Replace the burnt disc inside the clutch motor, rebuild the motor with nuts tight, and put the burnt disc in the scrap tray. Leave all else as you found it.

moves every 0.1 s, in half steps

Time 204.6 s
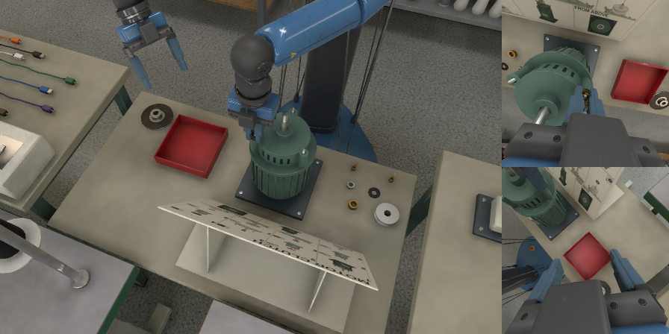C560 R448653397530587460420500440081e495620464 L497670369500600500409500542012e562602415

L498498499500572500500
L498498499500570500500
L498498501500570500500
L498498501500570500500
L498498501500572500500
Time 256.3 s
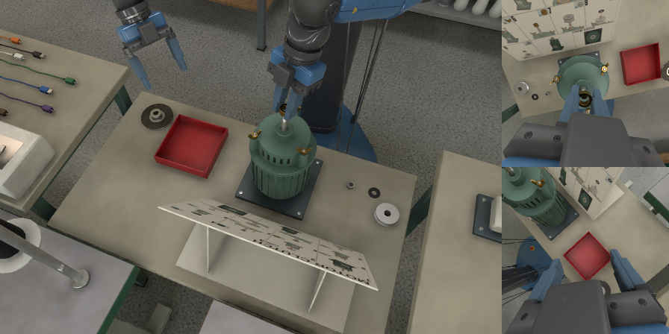C560 R448653397530587460420500440081e495620464 L512651370482597482428500570022e583616428

L500510500
L500510500
L500510500
L500510500
L499510502
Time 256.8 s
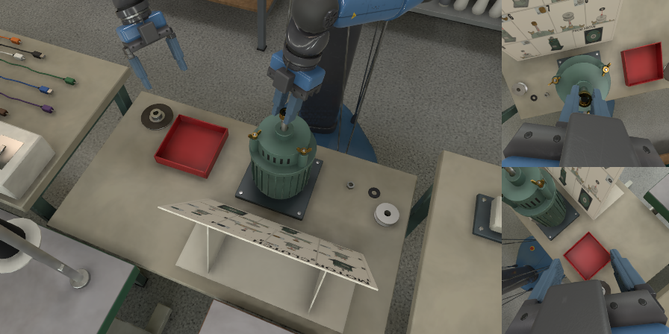C560 R448653397530587460420500440081e495620464 L512654370482597482428500570022e584616428

L499510502
L502510501
L502510501
L500510500
L500508500
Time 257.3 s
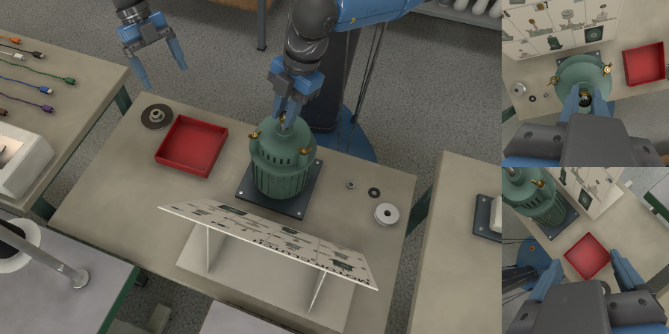C560 R448653397530587460420500440081e495620464 L512657370482597482428500570022e584616429

L500508500
L500510500
L500510500
L500510500
L500510500
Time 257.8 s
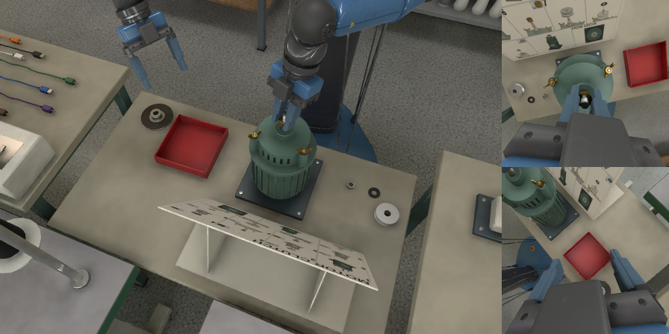C560 R448653397530587460420500440081e495620464 L512660370482597482428500570022e585616429

L500510500
L500510500
L500510500
L500510500
L502510501
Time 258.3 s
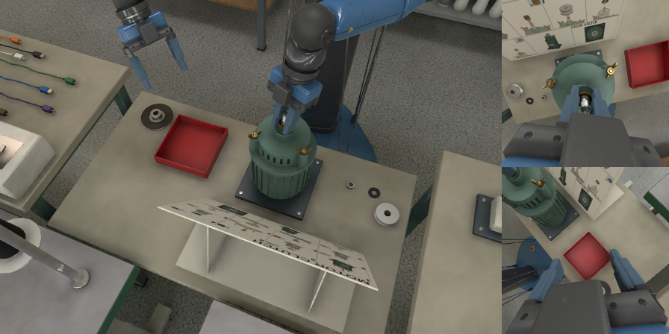C560 R448653397530587460420500440081e495620464 L512663370482597482428500570022e585616429

L502510501
L500508500
L500504500
L499502502
hold
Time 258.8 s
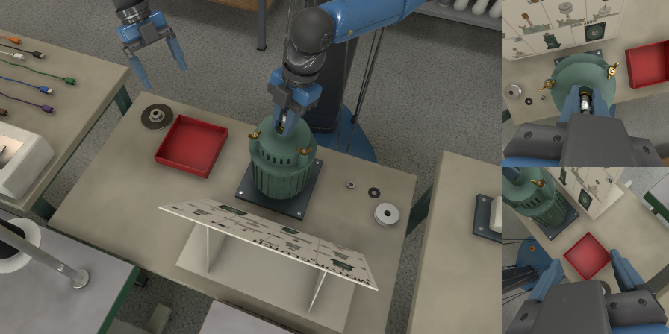C560 R448653397530587460420500440081e495620464 L512665370482597482428500570022e585616430

hold
L500500500500500500520
hold
hold
hold
hold
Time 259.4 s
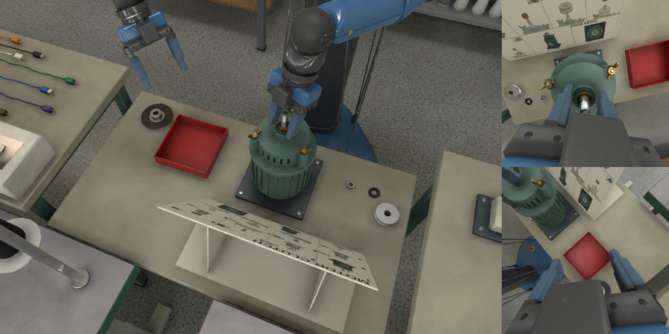C560 R448653397530587460420500440081e495620464 L512665370482597482428500570042e585616430

hold
L502480501
L502462501
L500454500
L500452500
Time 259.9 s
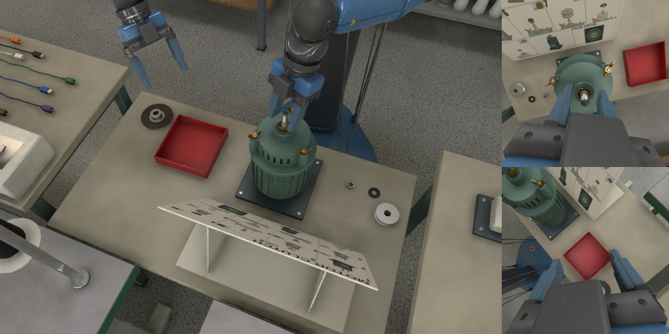C560 R448653397530587460420500440081e495620464 L512657370482597481428500570042e585616429

L498452499
L503460497500500500534
L522478490500496500500
L545496480500494500500
L571504471500492500500
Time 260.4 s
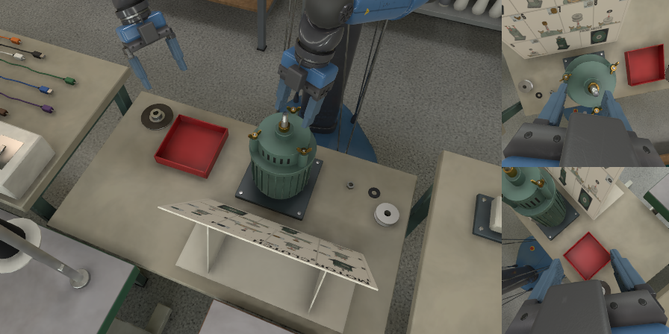C560 R447653397530586460420500440081e495620464 L519650367482596481426500567067e586616429

L586506463500490500500
L593508459501488498500
L593512459501488498500
L591520460500486500500
L588528461498486499500
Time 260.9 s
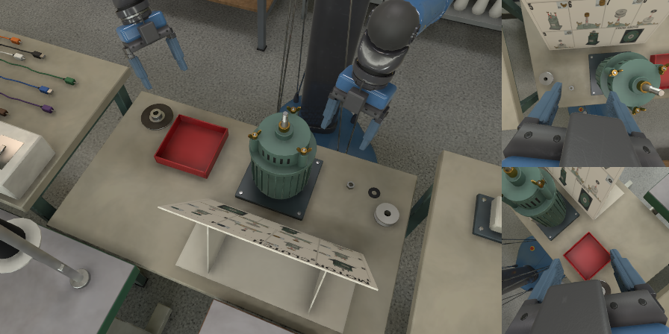C560 R448653397530586460420500440081e495620464 L542653357484597480419499559076e596619432

L586536463499486498500
L582544464501486498500
L577558466500488500500
L569568470498488499500
L557576475498488499500
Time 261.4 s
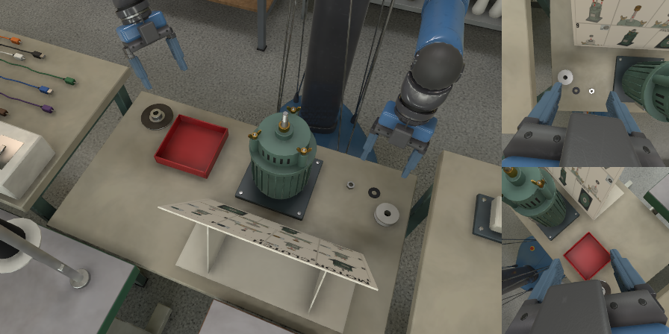C560 R448653397530587460420500440081e495620464 L566670348487597478412499548076e602620435

L550584477498488499500
L544588479498488499500
L539590482500488500500
L534592485501490498500
L526596489499490498500
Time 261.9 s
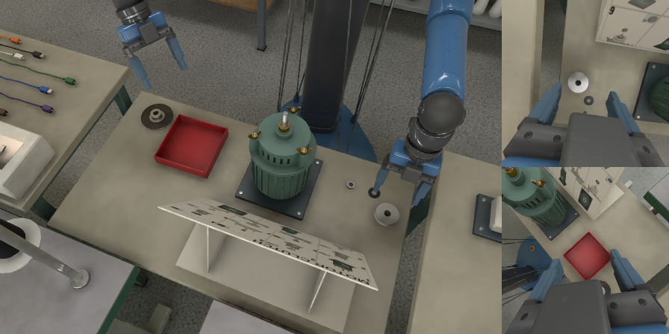C560 R448653397530587460420500440081e495620464 L577695343490597477408500538076e603619432

L519594491498494499500
L512588495
L505570497
L502548501
L500522500
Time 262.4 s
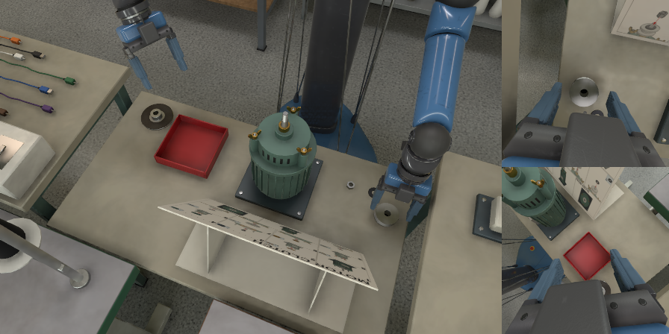C560 R448653397530587460420500440081e495620464 L580714342491597476407500537076e601617424

L500506500
hold
L499500502
hold
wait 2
L498500499
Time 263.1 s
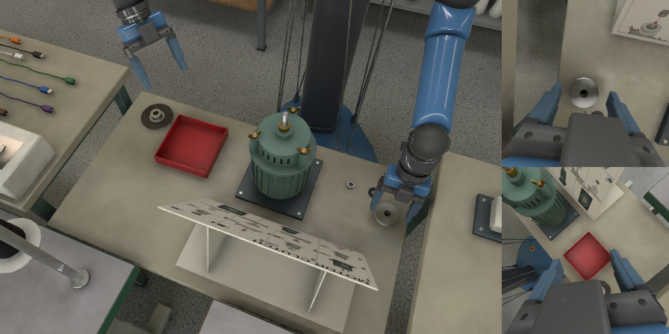C560 R448653397530587460420500440081e495620464 L580714342491597476407500537076e601617423

hold
hold
hold
L502516501
L502534501
L500538500
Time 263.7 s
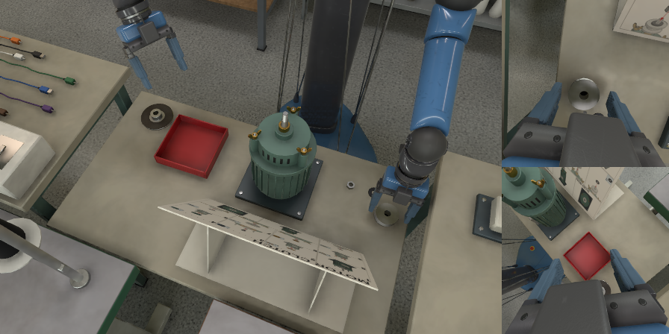C560 R448653397530587460420500440081e495620464 L580718342491597476407500537076e600616420

L500536500
L500528500
L502518501
hold
L500500500
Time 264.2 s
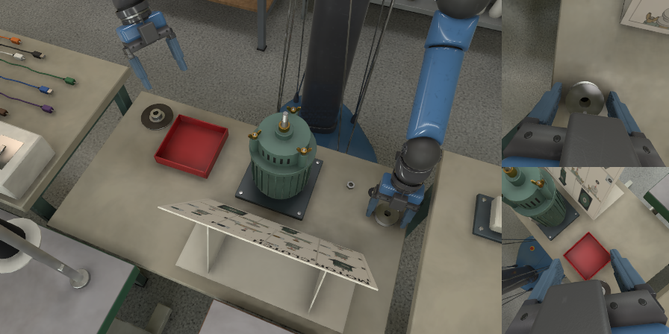C560 R448653397530587460420500440081e495620464 L580725342491597476407500537076e599614413

hold
L500500500500500500460
L500500500500500500460
L500500500500500500460
hold
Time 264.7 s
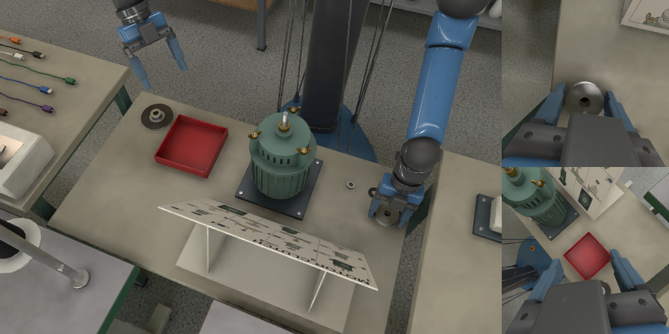C560 R448653397530587460420500440081e495620464 L580725342491597476407500537059e599614413

L500498500500500500460
L500498500500500500490
L500500500500500500490
L500500500500500500490
hold
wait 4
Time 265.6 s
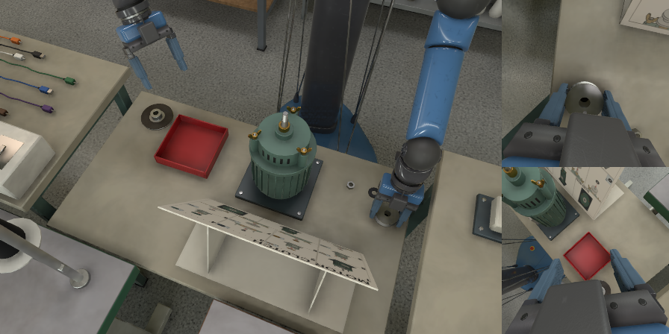C560 R448653397530587460420500440081e495620464 L580725342491597476407500537058e599614413

L500490500
L500476500
L500448500
L499424502
L499408502
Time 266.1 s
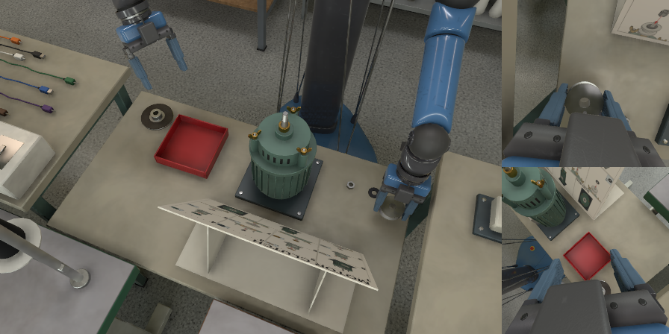C560 R448653397530587460420500440081e495620464 L580712342491597476407500537058e601617423

L500398500
L501396498
L501396498
L498396499
L493396502
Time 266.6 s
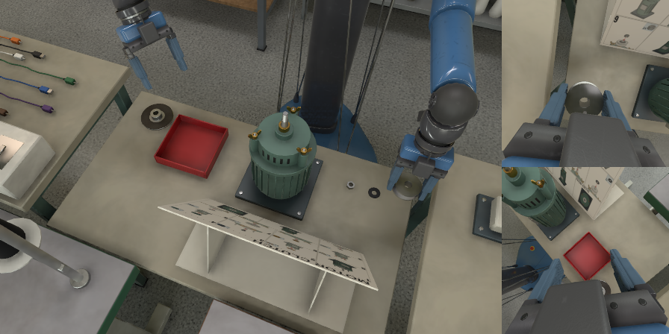C560 R448653397530587460420500440081e495620464 L580686342491597476407500537058e604619434

L484396506
L474400511
L458408517
L444416521
L429432529
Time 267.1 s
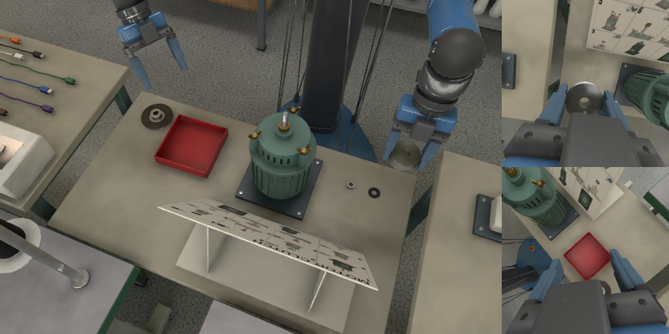C560 R448653397530587460420500440081e495620464 L569658347491597476407500537058e602619434

L417448534
L410464538
L405476541
L403486540
L403494540
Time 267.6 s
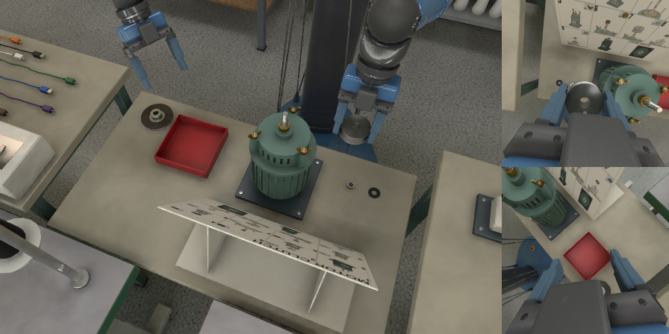C560 R448653397530587460420500440081e495620464 L543650357491597476407501537058e596619432

L402496542
L402496542
L407496541
L412496539
L428496531
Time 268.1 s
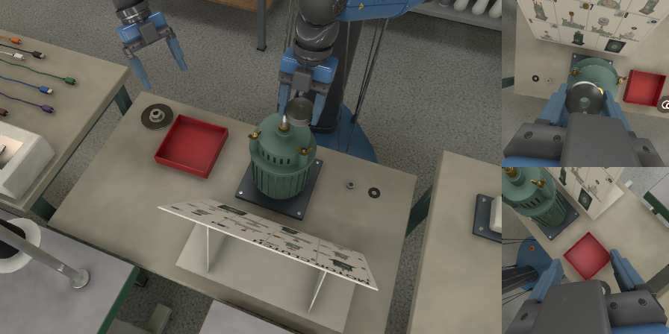C560 R448653397530587460420500440081e495620464 L517650367491597476407501537058e585616429

L450496521
L474498511
hold
hold
hold
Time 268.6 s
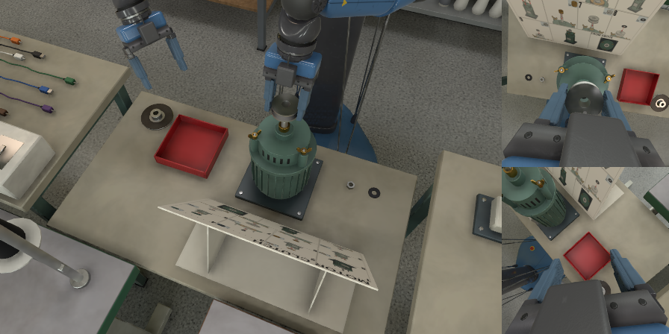C560 R448653397530587460420500440081e495620464 L512650369491597476407500537058e581615428

hold
hold
L499500502
L499504502
L501510502
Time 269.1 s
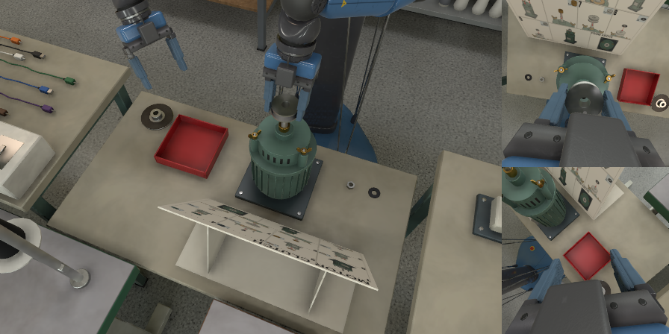C560 R448653397530587460420500440081e495620464 L512650370491597476407500537058e581615428

L502510501
L500508500
L500508500
L499510502
L500510500
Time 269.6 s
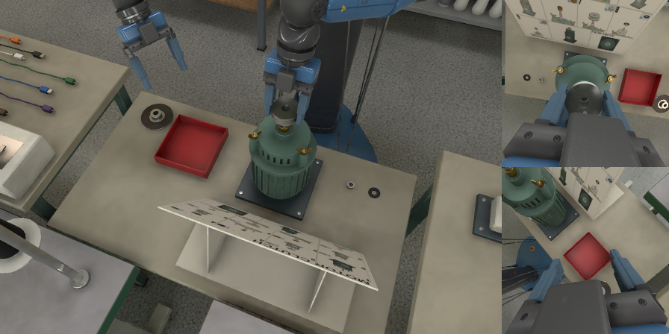C560 R448653397530587460420500440081e495620464 L512653370491597476407500537058e581615429

L500510500
L500508500
L500508500
L502510501
L502510501
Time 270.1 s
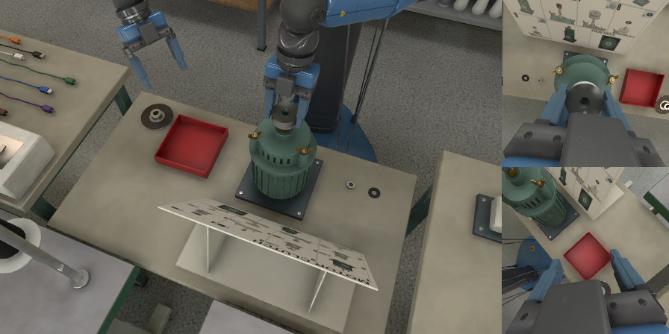C560 R448653397530587460420500440081e495620464 L512657370491597476407500537058e582615429

L500510500
L500510500
L499508502
L499508502
L500510500
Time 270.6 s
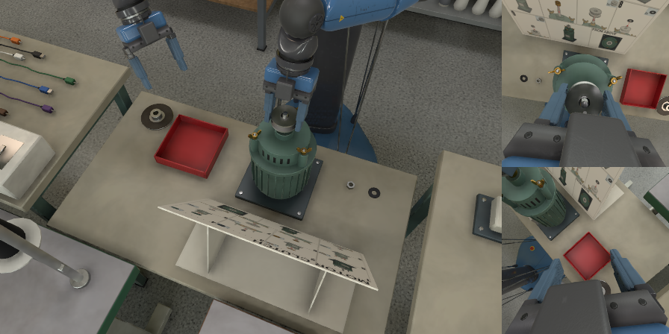C560 R448653397530587460420500440081e495620464 L512659370491597476407500537058e582615429

L500510500
L502510501
L502508501
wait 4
L500500500500500500519
hold
hold
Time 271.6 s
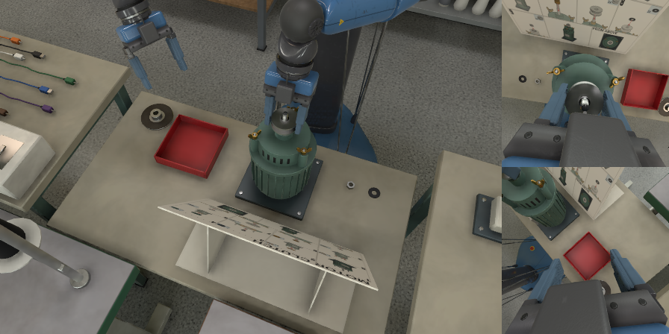C560 R448653397530587460420500440081e495620464 L512661370491597476407500537058e583616429

hold
hold
hold
hold
hold
L499478502
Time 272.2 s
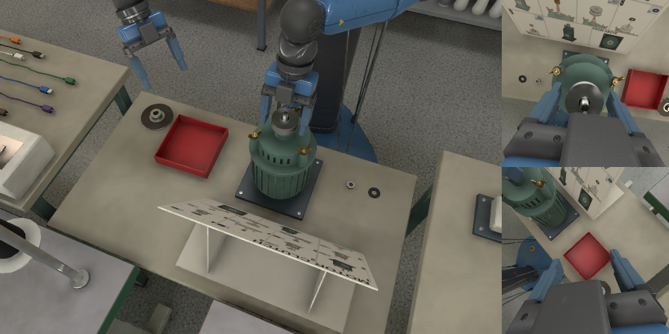C560 R448653397530587460420500440081e495620464 L512661370491597476407500537077e583616429

L499454502
L500446500
L504452499500500500470
L526472495502500499500
L553494491507500498500
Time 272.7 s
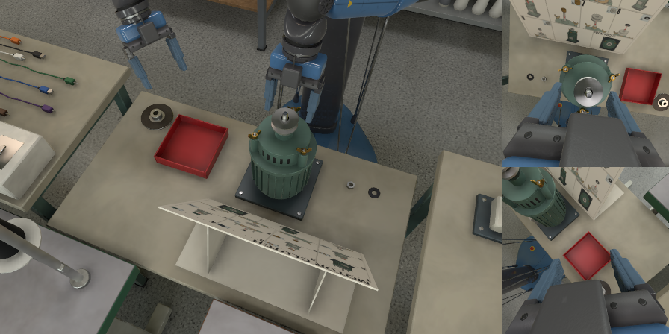C560 R447653397530586460420500440081e495620464 L516650369491597477407500537077e582615428

L579504488509500497500
L596506485510500495500
L605506483512500495500
L605508485512500495500
L603512484512500493500
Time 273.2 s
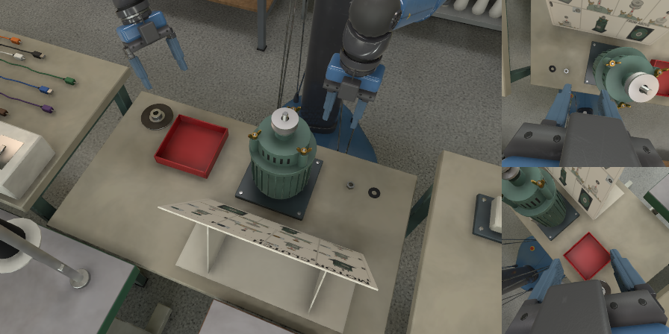C560 R448653397530586460420500440081e495620464 L543652365494599488407499537047e594618431

L601518484512500493500
L598530485512498493500
L594544486513498491500
L583560487510500493500
L568574489507500496500
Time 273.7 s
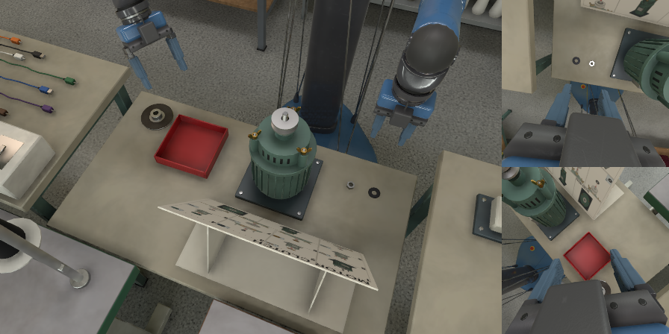C560 R448653397530587460420500440081e495620464 L569664362499600499407499537047e601619434

L550588492
L537596494
L522600496
L509602497
L502604499
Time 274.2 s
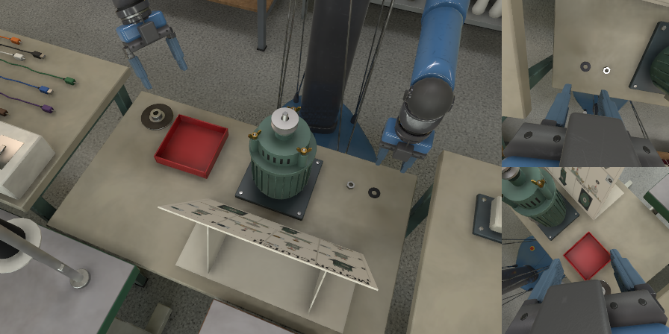C560 R448653397530587460420500440081e495620464 L576691361500600501407500536047e603620435

L498604499
L498602499
L498594499
L498574499
L498550499
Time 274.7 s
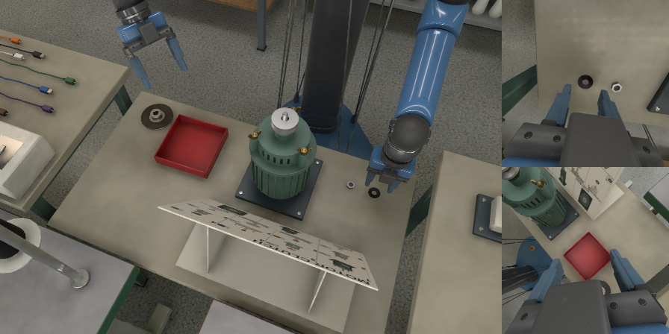C560 R448653397530587460420500440081e495620464 L576716361500600501407500536047e600618427

L498524499
hold
hold
hold
L500522500
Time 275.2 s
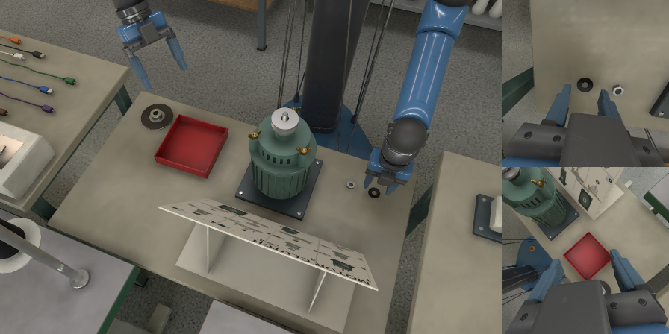C560 R448653397530587460420500440081e495620464 L576719361500600500407500536047e599618425

L500542500
L500538500
L501524498
L502512501
L501504502
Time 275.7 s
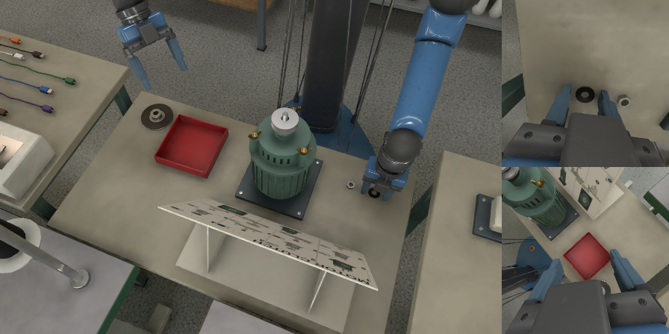C560 R448653397530587460420500440081e495620464 L576726361500600500407500536047e596615418

hold
L499500502500500500460
L500500500500500500460
L500500500500500500460
hold
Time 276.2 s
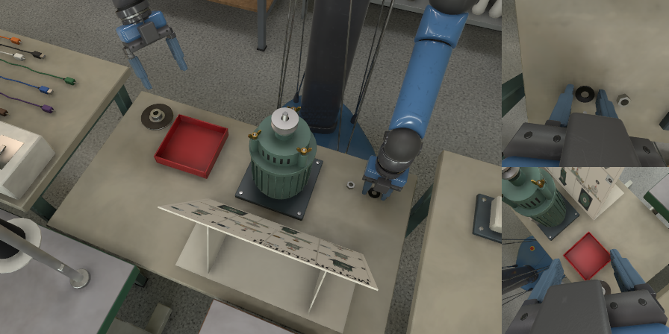C560 R448653397530587460420500440081e495620464 L576726361500600500407500536033e596615418

L500500500500500500461
hold
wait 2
L500490500
L500476500
L502448501
